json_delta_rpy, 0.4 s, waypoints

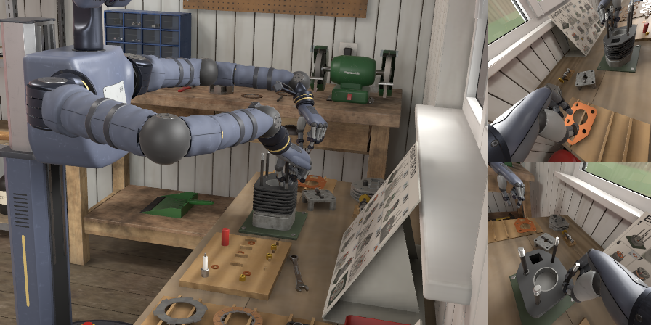R 554 35 121, -19 28 -94, 84 54 0, 0, tips 15 36 124, 16 57 126, 7 44 68, -10 41 61, -21 40 55. L 558 434 105, -12 -17 -98, -74 67 -3, 10, tips 15 -29 124, 15 -65 126, 6 -43 74, -10 -40 66, -21 -39 60. Base. Camera 721 -1410 608, -18 94 -29, 98 20 4

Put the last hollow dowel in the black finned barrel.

{"right": {"position": {"x": -0.4, "y": -2.3, "z": -1.2}, "rotation": {"roll": 3.0, "pitch": 1.8, "yaw": -3.8}, "thumb": {"thumb_x": 1.0, "thumb_y": 5.3, "thumb_z": -1.3}, "index": {"index_x": 0.5, "index_y": -4.1, "index_z": -1.8}, "middle": {"middle_x": 0.0, "middle_y": 0.0, "middle_z": -0.2}, "ring": {"ring_x": -0.1, "ring_y": 0.2, "ring_z": -0.1}, "little": {"little_x": 0.4, "little_y": 0.0, "little_z": -0.2}}, "left": {"thumb": {"thumb_x": -0.1, "thumb_y": 0.2, "thumb_z": -0.2}, "index": {"index_x": -0.1, "index_y": -0.2, "index_z": 0.0}, "middle": {"middle_x": -0.2, "middle_y": -0.2, "middle_z": -0.3}, "ring": {"ring_x": -0.1, "ring_y": 0.0, "ring_z": -0.2}, "little": {"little_x": 0.3, "little_y": 0.0, "little_z": 0.0}}}
